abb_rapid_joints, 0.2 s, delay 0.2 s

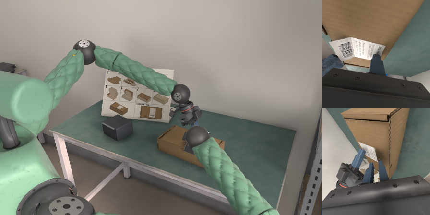R joints 73 54 -70 129 -117 53 -37, 700 -72 106, 51 61 -60, -67 -16 -73, 14. L joints 117 28 -120 103 116 -42 165, 791 -34 85, 14 -45 -88, 97 25 3, 0. Torso joints 462. Camera -15 -738 770, 57 69 -45, 76 -65 -4
T_ROB_R: MoveAbsJ [73.3,53.7,-70.0,129.1,-117.4,52.9,-37.1], vmax, fine, tool0;
T_ROB_R: g_MoveTo 14.1;
T_ROB_L: MoveAbsJ [116.9,28.3,-120.4,102.8,115.6,-41.8,165.2], vmax, fine, tool0;
T_ROB_L: g_MoveTo 0.0;
Set_torso [461.7];

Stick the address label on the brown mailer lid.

T_ROB_R: MoveAbsJ [80.4,59.5,-68.9,130.8,-106.9,64.8,-38.6], vmax, fine, tool0;
T_ROB_R: g_MoveTo 50.1;
T_ROB_L: MoveAbsJ [117.7,28.2,-121.0,103.1,116.4,-41.4,165.1], vmax, fine, tool0;
Set_torso [462.7];
